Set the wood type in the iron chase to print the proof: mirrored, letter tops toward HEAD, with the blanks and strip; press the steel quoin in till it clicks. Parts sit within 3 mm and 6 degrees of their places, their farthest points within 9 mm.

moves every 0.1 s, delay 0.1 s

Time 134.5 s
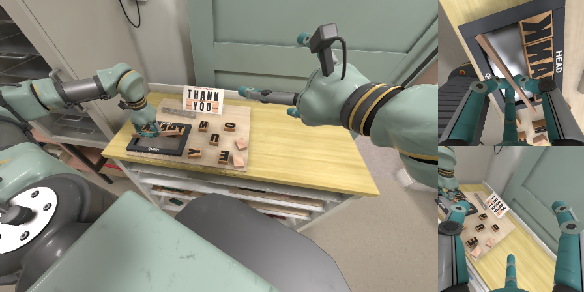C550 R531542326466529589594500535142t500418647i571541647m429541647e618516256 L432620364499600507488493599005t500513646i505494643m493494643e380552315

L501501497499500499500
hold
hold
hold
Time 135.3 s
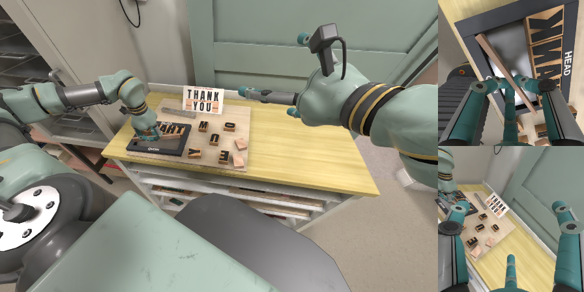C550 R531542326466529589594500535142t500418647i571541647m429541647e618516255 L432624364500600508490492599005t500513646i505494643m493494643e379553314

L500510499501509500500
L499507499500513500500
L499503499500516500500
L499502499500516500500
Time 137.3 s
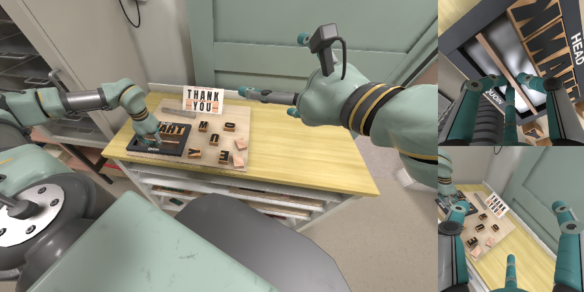C550 R531542326466529589594500535142t500418647i571541647m429541647e618516255 L432628364502600508516492598031t500527646i518487645m481488645e379553314

Lt500506500
Lm496498501
Li502499501
hold
Lm499500500
L500498498501500500500
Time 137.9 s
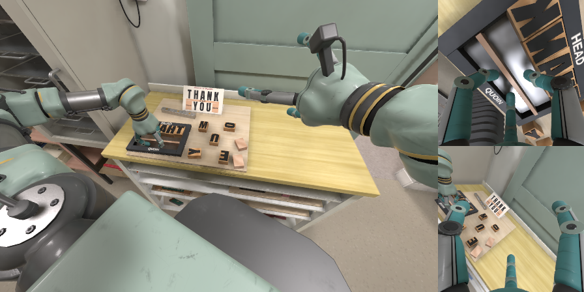C550 R531542326466529589594500535142t500418647i571541647m429541647e618516255 L432628364502600508516492598048t500533646i528484647m473484646e379553314

L500498498506499500500
L500497497513498499500
L500497496518498498500
L500497495519499497500
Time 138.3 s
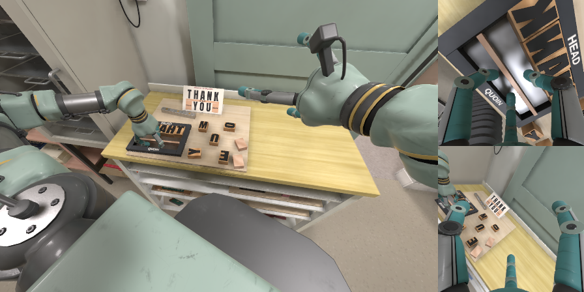C550 R531542326466529589594500535142t500418647i571541647m429541647e618516255 L432628364502598519515481597049t500533646i528484647m472484646e376553310

L500497496520499497500
L500497497519500497500
L500498497520500498500
L501497498519500498500
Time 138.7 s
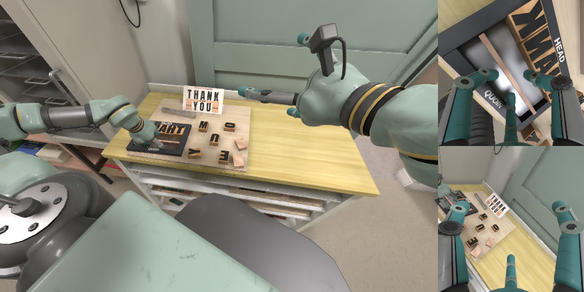C550 R531542326466529589594500535142t500418647i571541647m429541647e618516256 L432627364505591541513459590049t500533646i528484647m472484646e372553302

L501498503513500498500
L502498509
L502498514
L503498515501500500500
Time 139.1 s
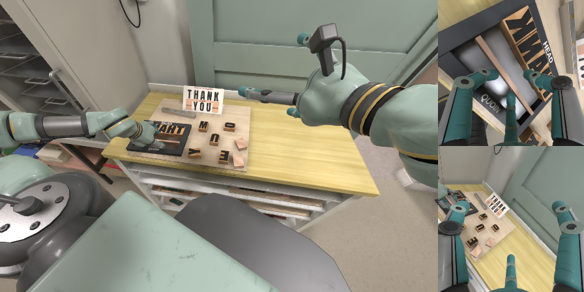C550 R531542326466529589594500535142t500418647i571541647m429541647e618516256 L432627366507586551512449585049t500533646i528484647m472484646e372553301

L503498515
L502499515
L502499515
L502499514m498499501
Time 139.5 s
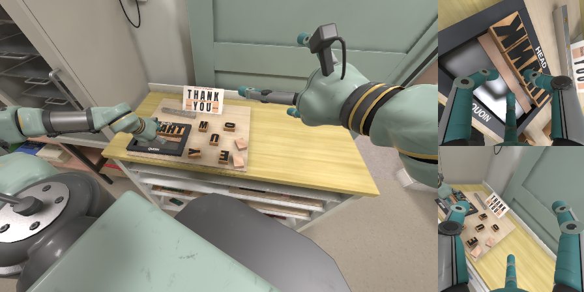C550 R531542326466529589594500535142t500418647i571541647m429541647e618516256 L433626372507586551512448585048t500533646i528484647m473484646e373553304

L502499513
L502499511m498499502
hold
L501500507i501505499m497502502
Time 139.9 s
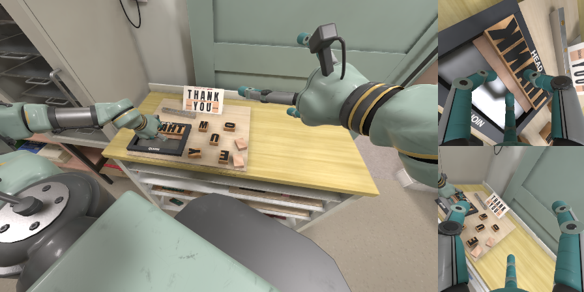C550 R531542326466529589594500535142t500418647i571541647m429541647e618516257 L433626375507586550512449585051t500533646i528479647m473481646e374553307

Li500506499
Li500507499m496504502
L500501506i499508499
L501501505t500505500i504506499m490502502
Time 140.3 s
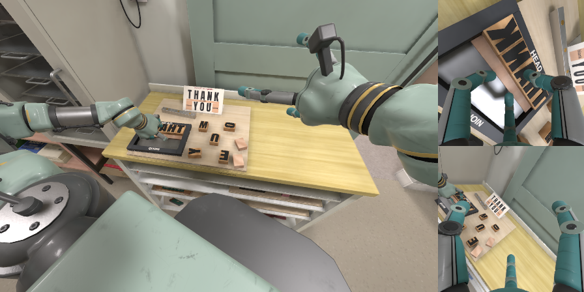C550 R531542327466529589594500535142t500418647i571541647m429541647e618516257 L434626375508586550512450586051t500533646i528479647m474481646e375553307

L502500500t500510500i510503499m484499501
L504500495i511503499m482499501
L504501494i511504500m482498502
Li508504500m486497501
